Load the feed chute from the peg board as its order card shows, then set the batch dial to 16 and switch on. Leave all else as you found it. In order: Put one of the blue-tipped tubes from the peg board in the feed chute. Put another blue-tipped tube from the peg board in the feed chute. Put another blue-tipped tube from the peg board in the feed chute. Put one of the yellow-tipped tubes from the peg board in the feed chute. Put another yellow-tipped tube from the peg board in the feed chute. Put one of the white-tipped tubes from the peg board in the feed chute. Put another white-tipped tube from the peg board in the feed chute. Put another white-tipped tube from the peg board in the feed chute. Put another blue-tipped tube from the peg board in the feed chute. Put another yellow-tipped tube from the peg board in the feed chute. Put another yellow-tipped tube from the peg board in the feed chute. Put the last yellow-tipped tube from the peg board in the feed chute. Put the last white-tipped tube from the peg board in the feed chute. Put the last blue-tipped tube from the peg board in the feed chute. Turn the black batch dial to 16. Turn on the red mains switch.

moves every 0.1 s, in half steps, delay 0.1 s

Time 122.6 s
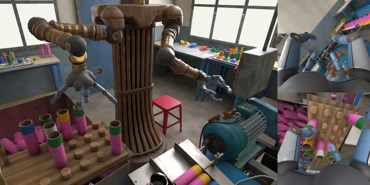C527 R433614439499600500504500400070t500456679i646500657m500545679r354500658e364535515 L629628504521500402402500479080t500550679i549500679m500451679r451500679e541577522

R398506505500506498500e468514552
R406512505500506500500e475516543
R429520504e482518530
R455522505e490516516
R481514503e498512501
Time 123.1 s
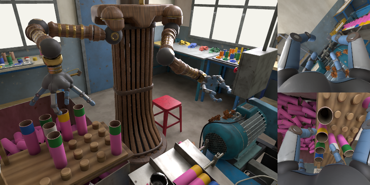C527 R408618440501600500500500400070t500456679i646500657m500545679r354500658e356539529 L629628504521500402402500479080t500550679i549500679m500451679r451500679e541577522

Re501504496
R501498502500500500500
hold
R501498504
R501500504t500502500m500497500
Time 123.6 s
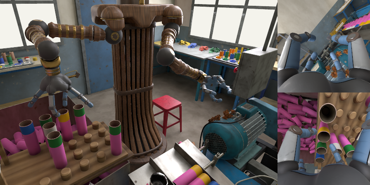C527 R407619440501600500500500400070t500456679i646500657m500545679r354500658e355540531 L629628504521500402402500479080t500550679i549500679m500451679r451500679e541577522

R503514505t500504500m500494500
R503528505t500504500
R503532505t500504501m500494500
R503530505t500504500m500494499e502514492
R501522504t500505500m500494500
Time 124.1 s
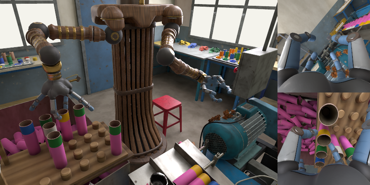C527 R407625440501600500500500400058t500460679i646500657m500538679r354500658e355544530 L629628504521500402402500479080t500550679i549500679m500451679r451500679e541577522

R501510504t500506500m500495500
R501504504t500505500m500495500
Rt500501500m500499500
Rt500502498i499500501m500494497r501500501
R501494502t500505497i494500505m500490495r506500505
R501470502t500508496i492500506m500487494r508500506
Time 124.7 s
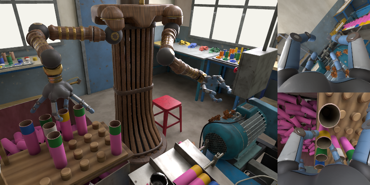C527 R407628440500600500500500400049t500465679i646500658m500534679r355500658e354545530 L629628504521500402402500479080t500550679i549500679m500451679r451500679e541577522

R504442501i492500506m500489496r508500506
R513420489499498504500i492500506r508500506e515456481
R529414474499496506500i492500506r508500505e529448458
R554438452498494508500i492500505r508500505e542462432
R569472433497492512500i492500505r508500505e556480409
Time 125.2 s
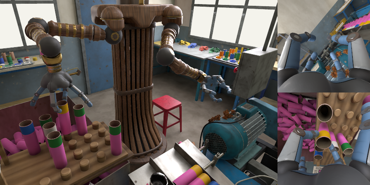C527 R410613437498600499501499400046t500466678i634500666m500532678r366500666e357536527 L629628504521500402402500479080t500550679i549500679m500451679r451500679e541577522

R577492425497490514500i492500505r508500505e567490399
R577496425495490513500i492500505r507500504e572494403
R579498427493490513500i492500504r507500504e574494412
R578498429493488513500i491500504r507500504e580498415
R579496427495488513500e588502415
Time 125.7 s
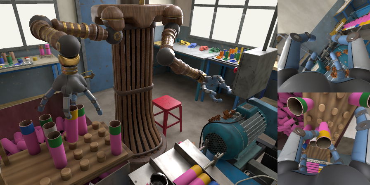C527 R430610416487599496510497401046t500466678i622500674m500532678r377500673e375532502 L629628504521500402402500479080t500550679i549500679m500451679r451500679e541577522

R579498427495490513500i496500502r505500503e590504422
R582500430493490513500e595502427
R585504435493488513500e598510432
R592506447492486515500e600510439
R598512463492486515500e601510445
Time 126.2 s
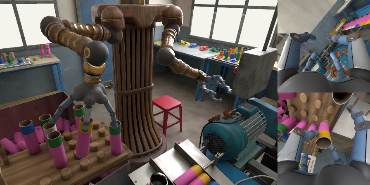C527 R452610396476597490521495402046t500466678i616500677m500532678r384500677e400532482 L629628504521500402402500479080t500550679i549500679m500451679r451500679e541577522

R603516483492488515500e597514453
R605524502492488515500e590514461
R602530520492486515500e582512469
R598530535494488515500e579512475
R595532547495488513500e574518478
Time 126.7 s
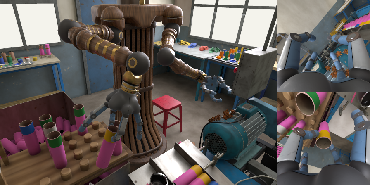C527 R479616391465592481533494406046t500466678i616500677m500532678r384500677e424533470 L629628504521500402402500479080t500550679i549500679m500451679r451500679e541577522

R592534552495488511500e571518481
R589534556495490511500e572520483
R590532558495490511500e578520485
R591532556497490512500e586524487
R591534556498490510500e587530489
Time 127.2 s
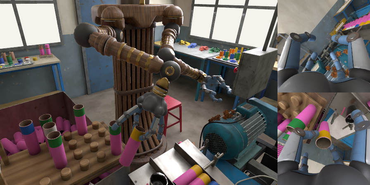C527 R504625404456586473544494410046t500466678i616500677m500532678r384500677e443537466 L629628504521500402402500479080t500550679i549500679m500451679r451500679e541577522

R589534556497490512500e590530494
R589534556495490511500e598530498
R590532558495490511500e600530503
R588534558497490512500e603536508
R589532556497490512500e604536514
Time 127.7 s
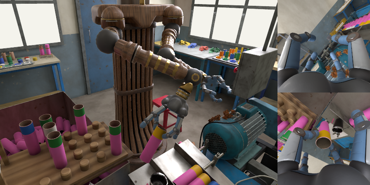C527 R529635418450580466552496415046t500466678i616500677m500532678r384500677e468544464 L629628504521500402402500479080t500550679i549500679m500451679r451500679e540577522

R586534553495490511500e600536519
R573526546496492509500e590534521
R555518537497494505500e565524519
R526510521
R506502508500498500500
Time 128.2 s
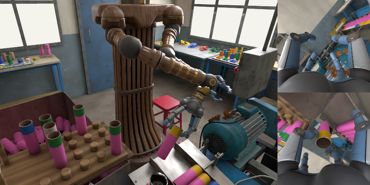C527 R550643431446574459559499419046t500466678i616500677m500532678r384500677e491551469 L629629504521500402402500479080t500550679i549500679m500451679r451500679e540577522

hold
hold
R502518507497500505500
R505538512494500509500
R508556517497500503500
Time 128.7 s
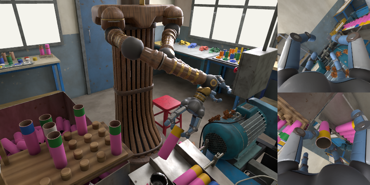C527 R550645432445572458560499420046t500466678i616500677m500532678r384500677e494553470 L629628504521500402402500479080t500550679i549500679m500451679r451500679e540577522

R508564518504500493500e507540504
R507568514513500483500e486538497
R506564508519500474500e464540489
R503564503522498469500e446540484
R498562500522498469500e438536484
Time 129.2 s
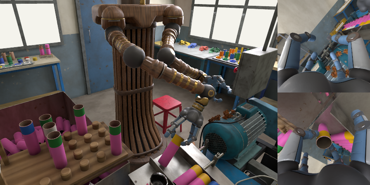C527 R553663435452580464559499419046t500466678i616500677m500532678r384500677e493563470 L629628504521500402402500479080t500550679i549500679m500451679r451500679e540577522

R497558497522500469500
R496554499522500469500
R498544500520500472500
R500540500517500475500
R501528502511500482500
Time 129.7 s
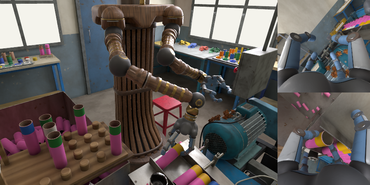C527 R554679435476595481559499420046t500466678i616500677m501532678r384500677e476574466 L629628504521500402402500479080t500550679i549500679m500451679r451500679e540577522

R501516502504500491500
R503506503503498497500
R501502502
R499500504500500498500
hold
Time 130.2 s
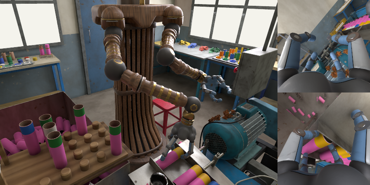C527 R555684435483598487560499420046t500466678i616500677m500532679r383500677e471578467 L629628504521500402402500479080t500550679i549500679m500451679r451500679e540577522

R500500502
Rt500505498m500492496
Rt500502500m500497499
R500502502t500499500m500501500r500501500
R500504502t500499500m500501500r500501500
R500500502t500498500m500502500r501500500e504498501
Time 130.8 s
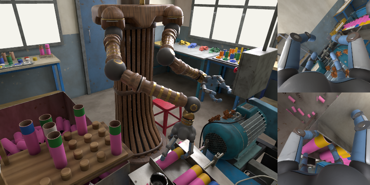C527 R555684435483598486560499420048t500465679i616500677m500533679r383500677e471578467 L629628504521500402402500479080t500550679i549500679m500451679r451500679e540577522

R500476502t500498500m500502500r501499500
R498448501t500494500i506500497m500507500r496499498
R491420502500504498500t500492500i518500491m500510500r483500491
R484402500500508498500i520500488r480500488e474448489
R466398497500516498500i519500488r482500488e459442490
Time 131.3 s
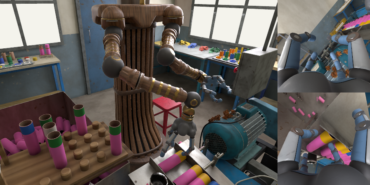C527 R554675435484598487559498419061t500459678i622500674m500539679r378500674e468572465 L629628504521500402402500479080t500550679i549500679m500451679r451500679e540577522

R446406494503526497500i514500490r486500489e444452492
R434410491503532495500i510500492r490500492e429462496
R429412488501534494500e426460500
R428414490501534494500i503500497e427460502
R430414490503534495500i503500497r498500499e430462507
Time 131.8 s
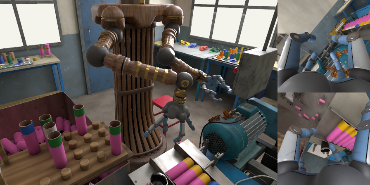C527 R540649433487599491538496408069t500456678i642500661m500544679r356500659e450558464 L629628504521500402402500479080t500550679i549500679m500451679r451500679e541577522

R428414490503534495500e429462511
R426416489501532494500
R420422490501532494500i503500497
R416430491503530495500
R410438489503528497500i503500497e425472526
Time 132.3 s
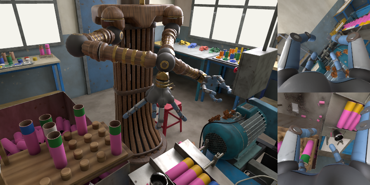C527 R519627430491600495507496400069t500456678i641500662m500545679r354500657e427547468 L629628504521500402402500479080t500550679i549500679m500451679r451500679e541577522

R405448486501526496500i503500497e429470529
R400460487501522496500i503500497
R396470488502518499500i503500497
R394480487502516499500e430494538
R394490485500514498500i505500496
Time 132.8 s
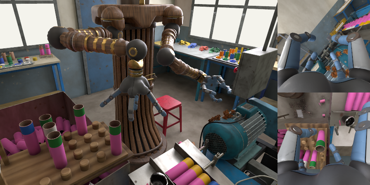C527 R492614426495600498484498401069t500456678i638500665m500545679r354500657e404542477 L629628504520500402402500480080t500550679i549500679m500451679r451500679e541577522

R394494485500512498500
R392498487500510500500e440508540
R392500487500510500500i505500496e446504540
R394500487500510500500i505500496e450502541
R394500487500510498500e452508541
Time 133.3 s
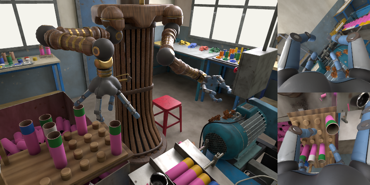C527 R462613421497600499473499404069t500456678i642500661m500545679r354500657e385542490 L629628504521500402402500479080t500550679i549500679m500451679r451500679e541577522

R392498485500510498500e457506540
R392498487500510500500
R392498487500510500500i502500498
R392500487500510500500e471506532
R392502487500510500500e477504527
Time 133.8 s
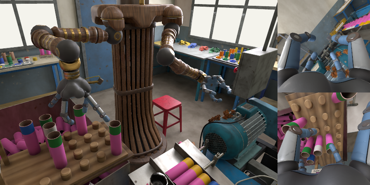C527 R432614417499600500464500407069t500456678i644500659m500545679r354500657e372544503 L629628504521500402402500479080t500550679i549500679m500451679r451500679e541577522

R396506486500510500500i503500497e479514524
R406512488498508500500e482514520
R428520492
R453522496500502502500
R479514501500502502500
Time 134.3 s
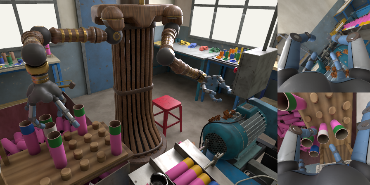C527 R405617413501600500458501409069t500456678i644500660m500545679r354500657e366546510 L629628504521500402402500479080t500550679i549500679m500451679r451500679e541577522

hold
hold
hold
hold
hold
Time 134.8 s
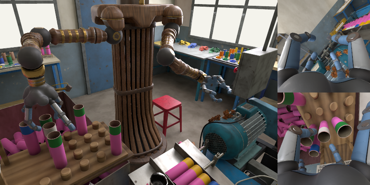C527 R403619413500600500457500410069t500456678i644500660m500545679r354500657e365548511 L629628504521500402402500479080t500550679i549500679m500451679r451500679e541577522

R501510502t500504500i502500498m500495500
R503522503
R503526503m500495500
R503524503t500504501m500495500
R501516502t500504501m500495500
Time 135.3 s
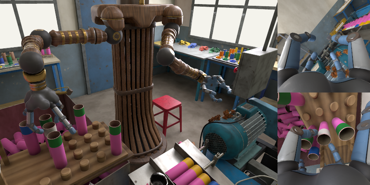C527 R403624413500600500457500410061t500459678i643500661m500540679r354500657e365550511 L629628504521500402402500479080t500550679i549500679m500451679r451500679e541577522

R501508502t500504500m500495500
R501502502t500506500m500494500
R501500504t500506500m500495500
Rt500505500m500494500
R501494504t500502498m500495497r501500501
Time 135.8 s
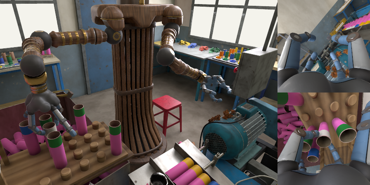C527 R403626413500600500457500410048t500466680i643500661m500534680r354500657e365552510 L629628504521500402402500479080t500550679i549500679m500451679r451500679e541577522

R501470502t500505497i500500499m500490495r504500503e506480493
R503442503t500508495i495500504m500487493r508500506
R516420510500498502500i493500506m500489495r508500506
R536414522499494504500i493500505m500489496r508500506
R563438535500490508500t500508497i495500503r508500506e513456491
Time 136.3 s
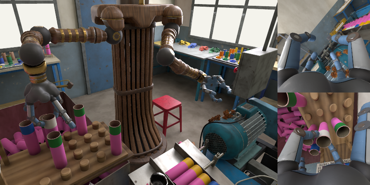C527 R405614414499600500458500409046t500466678i635500667m500532678r362500663e365546511 L629628504521500402402500479080t500550679i549500679m500451679r451500679e541577522

R587470547499486510500i496500503r508500505e516464486
R596490551499484512500i494500504r508500505e517480482
R596496551499484512500i493500504m500488495r508500505e523486473
R598498552499484510500i497500502r508500505e529484468
R598498554499484510500i498500501r509500505e534484463
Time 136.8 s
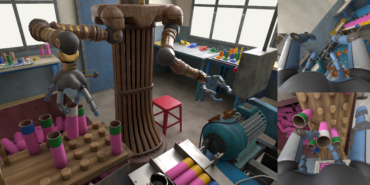C527 R429608426488599497471494404046t500467678i626500673m500532679r373500671e369537508 L629628504521500402402500479080t500550679i549500679m500451679r451500679e541577522

R598498554499486510500i497500501r509500504e540486459
R598498554501486511500i498500501r507500503e547486452
R598498554501484511500i497500501e554482450
R598498552499484510500i496500502r502500501e561484447
R599500548499484512500e571486442
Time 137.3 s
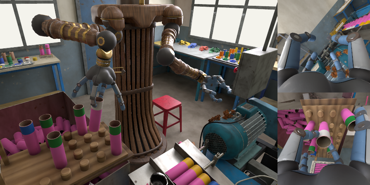C527 R455608439478597494486491401046t500467678i623500674m500532679r384500676e380531498 L629628504521500402402500479080t500550679i549500679m500451679r451500679e541577522

R600504544499482512500i496500502e584488437
R604510537499480512500
R604516529498480514500
R604524520500480515500e616508435
R604528512500480515500i498500500e623510441
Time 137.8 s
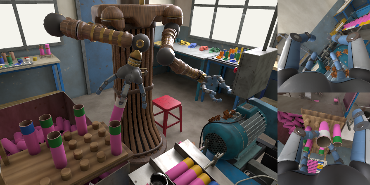C527 R483611448467593488506489401046t500467678i618500676m500532679r384500677e403528481 L629628504521500402402500479080t500550679i549500679m500451679r451500679e541577522

R602534504498478516500e625518447
R600538497498478516500i498500501e629526455
R598542490498478516500e632506468
R595546483496476515500e637494479
R594546479496476515500e630512486
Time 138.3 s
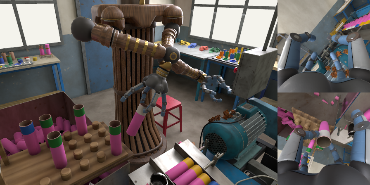C527 R510622446455587479527491404046t500467678i616500677m500532679r384500677e438531468 L629628504521500402402500479080t500550679i549500679m500451679r451500679e541577522

R592546478497476514500e622534490
R593548476497478514500e623544496
R590548478496478515500
R590548478496476515500
R588546479497476514500
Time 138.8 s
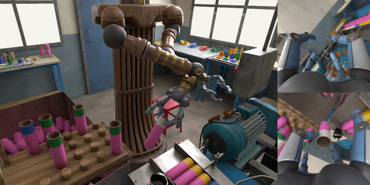C527 R535635439448579467548496412046t500467678i616500677m500532679r384500677e473538466 L629628504521500402402500479080t500550679i549500679m500451679r451500679e540577522

R572538483497480512500
R555528487498484510500e569528520
R529514493
hold
hold
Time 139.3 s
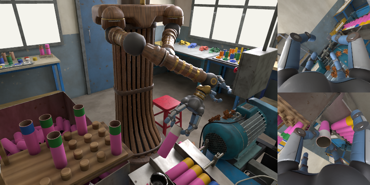C527 R551643435445573460559500419046t500467678i616500677m500532679r384500677e494547470 L629628504521500402402500479080t500550679i549500679m500451679r451500679e540577522

hold
hold
hold
R500520506495500505500
R501542513492500508500
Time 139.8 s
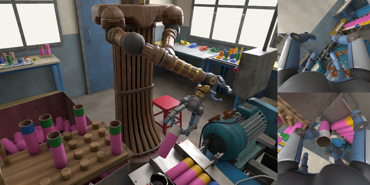C527 R550643434446573459559499420046t500467678i616500677m500532679r384500677e494547470 L629628504521500402402500479080t500550679i549500679m500451679r451500679e540577522

R504560517497500503500
R508566518506498493500e508544502
R507566514513498483500e483536494
R506564508519500474500e464536487
R503564505522500471500e449540483
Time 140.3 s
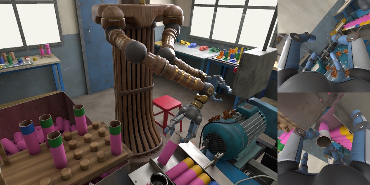C527 R552661438450577462560499420046t500467678i616500677m500532679r384500677e496557470 L629628504521500402402500479080t500550679i549500679m500451679r451500679e540577522

R500562500522500469500e438542482
R499558498523498467500e428538484
R499552498523498467500
R496548499520500472500
R500540500516500477500
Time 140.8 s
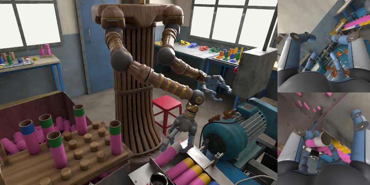C527 R554678438474594480560499420046t500467678i616500677m501532678r384500677e479567466 L629628504521500402402500479080t500550679i549500679m500451679r451500679e541576522

R502528500510500484500
R501516502506500491500
R501506504
R501502504500500498500
R501500504
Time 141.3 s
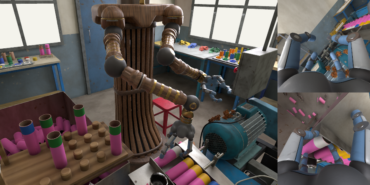C527 R554684438483598486559499420046t500466678i616500677m500532678r384500676e472573466 L629628504521500402402500479080t500550679i549500679m500451679r451500679e541577522

hold
Rt500506498m500491497
R501500502t500502499m500497499
R500502502t500499500m500501500r500501500
R499504504t500499500m500501500r500500501
R499500504t500498500m500502500r500499500
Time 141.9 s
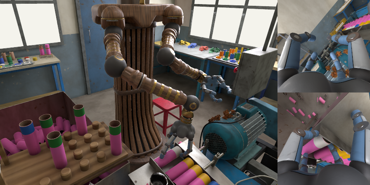C527 R554684438483598486559499420049t500465679i616500677m500534679r383501676e472573466 L629628504521500402402500479080t500550679i549500679m500451679r451500679e541577522

R500480502t500498500r501499500e500490498
R500452502t500494500i506500497m500506500r496499498e495470495
R496420501500502498500t500492500i517500491m500510500r484500491e484456492
R490400499500504498500i523500486r480500488e475450492
R476394498503510497500t500496500i520500486r481500488e463446493
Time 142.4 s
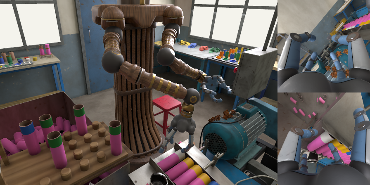C527 R553672438484598486559498419063t500458679i626500673m499541679r374500672e469567465 L629628504521500402402500479080t500550679i549500679m500451679r451500679e540577522

R462396496503518495500i513500491r485500489e450448493
R456398495503522495500i509500493e443454496
R452400496503524495500i506500495r494500495e442454500
R452400494504524493500e439450503
R450404495506522493500e438454507
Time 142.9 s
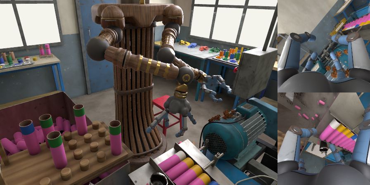C527 R543644437488599491543497410070t500455679i645500659m499545679r355500659e453551463 L629628504521500402402500479080t500550679i549500679m500451679r451500679e541576522

R442406493505522495500i504500497e435458510
R434412491503522495500i503500497e431464513
R426422491503520495500i504500497e428466517
R416432491503518495500e422470521
R407444491503516497500e417476526
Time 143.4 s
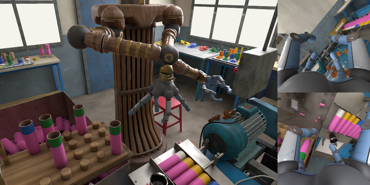C527 R525621435493600496525497403070t500455679i646500657m499545679r354500658e432539467 L629628504521500402402500479080t500550679i549500679m500451679r451500679e541577522

R399458491502514499500e416484530
R398472488502510499500e417492533
R396486488502506499500e421496535
R395494490502506500500
R393498489500506500500
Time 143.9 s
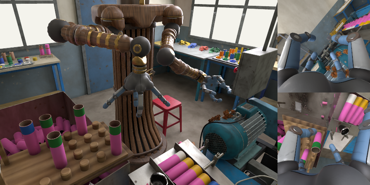C527 R496613431496600498515498401070t500455679i645500658m499545679r354500658e408534477 L629628504520500402402500480080t500550679i549500679m500451679r451500679e541577522

R393498489500504500500e429504542
R393500489500504500500e436506541
R393500489502504500500e440508542
R393500489502504500500e443504545
R393498489500504500500e447506544
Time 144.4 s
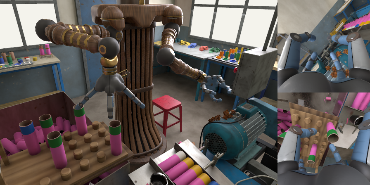C527 R467613428497600499511499401070t500455679i645500658m499545679r354500658e387535490 L629628504521500402402500479080t500550679i549500679m500451679r451500679e541577522

R393498489500504500500e449510545
R393500489500504500500e456508542
R393500489500504500500e460508541
R393498489500506500500e465506539
R395498490e468508537
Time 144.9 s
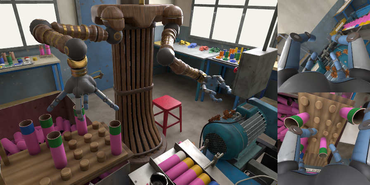C527 R437614424499600499507500400070t500455679i645500658m499545679r354500658e372537504 L629628504520500402402500480080t500550679i549500679m500451679r451500679e541577522

R393498489500504500500e474512530
R393498489500504500500e476512529
R393500489500504500500e478510529
R395500490500506500500e484508521
R395498490e487510517
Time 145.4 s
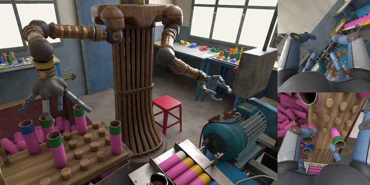C527 R407614420500600500503500400070t500455679i645500658m499545679r354500658e364539515 L629628504521500402402500479080t500550679i549500679m500451679r451500679e541577522

R395498490500504500500e490510514
R398506488500504500500e494514509
R405512490500504502500e495520505
R429520494e498518501
R455522497498502501500
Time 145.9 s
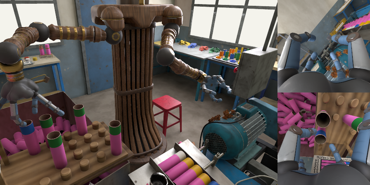C527 R379616417501600501500501400070t500455679i645500658m499545679r354500658e360542519 L629628504521500402402500479080t500550679i549500679m500451679r451500679e541577522

R482514499
hold
hold
hold
hold
